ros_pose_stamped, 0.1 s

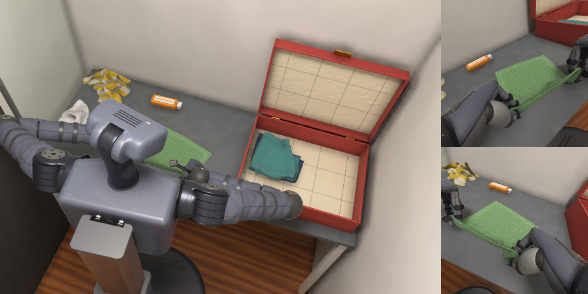R 347 -83 50, -7 38 -92, 99 -7 -10, 0, tips 15 37 125, 21 51 126, 8 48 126, -12 47 122, -28 49 109. L 391 103 49, -22 -34 -91, -93 34 10, 0, tips 16 -38 125, 22 -50 126, 4 -48 126, -12 -47 122, -28 -49 109. Base. Camera -425 -290 1484, 55 6 -83, 20 -98 7
right_pose: {position: {x: 0.3473, y: -0.0833, z: 0.0501}, orientation: {x: -0.724, y: -0.660, z: -0.107, w: 0.168}}
right_gripper: {position: 0.0000}
right_thumb: {thumb_x: 0.0150, thumb_y: 0.0365, thumb_z: 0.1252}
right_index: {index_x: 0.0211, index_y: 0.0510, index_z: 0.1258}
right_middle: {middle_x: 0.0077, middle_y: 0.0476, middle_z: 0.1257}
right_ring: {ring_x: -0.0121, ring_y: 0.0466, ring_z: 0.1220}
right_little: {little_x: -0.0280, little_y: 0.0494, little_z: 0.1095}
left_pose: {position: {x: 0.3909, y: 0.1029, z: 0.0487}, orientation: {x: 0.567, y: -0.797, z: 0.076, w: 0.195}}
left_gripper: {position: 0.0000}
left_thumb: {thumb_x: 0.0162, thumb_y: -0.0382, thumb_z: 0.1249}
left_index: {index_x: 0.0225, index_y: -0.0504, index_z: 0.1257}
left_middle: {middle_x: 0.0040, middle_y: -0.0484, middle_z: 0.1263}
left_ring: {ring_x: -0.0125, ring_y: -0.0471, ring_z: 0.1217}
left_little: {little_x: -0.0278, little_y: -0.0492, little_z: 0.1095}
base: {forward: 0.0000, left: 0.0000, turn_left: 0.000}

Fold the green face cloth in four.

right_pose: {position: {x: 0.3429, y: -0.0819, z: 0.0486}, orientation: {x: -0.724, y: -0.660, z: -0.107, w: 0.168}}
right_thumb: {thumb_x: 0.0198, thumb_y: 0.0718, thumb_z: 0.1076}
right_index: {index_x: 0.0190, index_y: 0.0300, index_z: 0.1158}
right_middle: {middle_x: 0.0047, middle_y: 0.0376, middle_z: 0.1198}
right_ring: {ring_x: -0.0121, ring_y: 0.0465, ring_z: 0.1220}
left_pose: {position: {x: 0.3872, y: 0.1044, z: 0.0477}, orientation: {x: 0.567, y: -0.797, z: 0.075, w: 0.195}}
left_gripper: {position: 0.0001}
left_thumb: {thumb_x: 0.0190, thumb_y: -0.0721, thumb_z: 0.1082}
left_index: {index_x: 0.0185, index_y: -0.0311, index_z: 0.1169}
left_middle: {middle_x: 0.0050, middle_y: -0.0383, middle_z: 0.1202}
left_ring: {ring_x: -0.0125, ring_y: -0.0473, ring_z: 0.1217}
left_little: {little_x: -0.0278, little_y: -0.0493, little_z: 0.1095}
